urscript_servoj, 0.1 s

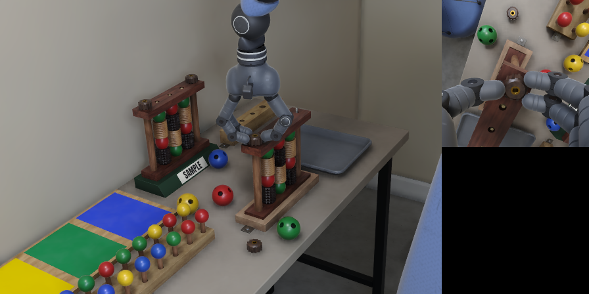R joints 126 21 -106 121 -70 26 161, 586 16 206, 0 1 -100, 87 49 1, 21, tips 0 -24 158, 15 19 160, -15 19 161. Torso joints 519. Base. Camera -247 945 840, 63 -62 -46, -73 -68 -7
servoj([2.1921, 0.3687, -1.8504, 2.1194, -1.2200, 0.4591, 2.8121])
rq_move(220)
set_thumb([0.000, -0.024, 0.158])
set_index([0.015, 0.019, 0.160])
set_middle([-0.015, 0.019, 0.161])
set_torso([0.519])
set_base([0.000, 0.000, 0.0000])

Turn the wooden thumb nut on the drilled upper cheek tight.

servoj([2.1909, 0.3713, -1.8506, 2.1215, -1.2193, 0.4573, 2.8093])
rq_move(244)
set_thumb([0.000, -0.012, 0.152])
set_index([0.015, 0.008, 0.154])
set_middle([-0.015, 0.006, 0.154])
set_base([0.000, 0.000, -0.0001])
